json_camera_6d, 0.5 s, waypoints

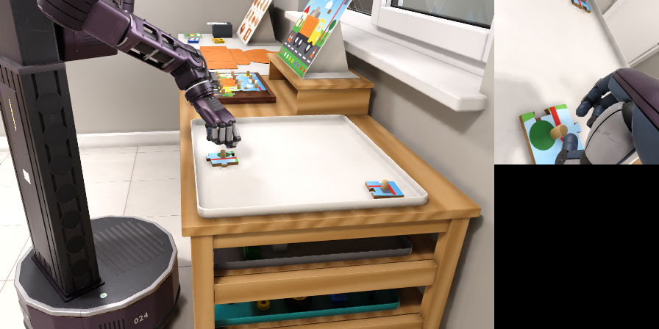R -56 -39 967, -2 90 43, 77 29 -57, 12, tips 14 22 90, 15 57 91, 5 37 62, -8 34 56, -18 32 50. Base. Camera 1161, 2 -90 -43
{"arm": {"position": [-0.056, -0.039, 0.967], "rotation": [0.639, -0.323, 0.699, 0.769, 0.287, -0.571], "gripper": 0.012, "thumb": [0.014, 0.022, 0.090], "index": [0.015, 0.057, 0.091], "middle": [0.005, 0.037, 0.062], "ring": [-0.008, 0.034, 0.056], "little": [-0.018, 0.032, 0.050]}, "base": [0.000, 0.000, 0.000]}

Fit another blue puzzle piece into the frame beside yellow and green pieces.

{"arm": {"position": [-0.054, -0.039, 0.968], "rotation": [0.638, -0.323, 0.699, 0.770, 0.287, -0.570], "gripper": 0.013, "thumb": [0.015, 0.022, 0.090], "index": [0.015, 0.058, 0.091], "middle": [0.005, 0.037, 0.062], "ring": [-0.008, 0.034, 0.056], "little": [-0.018, 0.032, 0.050]}, "base": [0.000, 0.000, 0.000]}
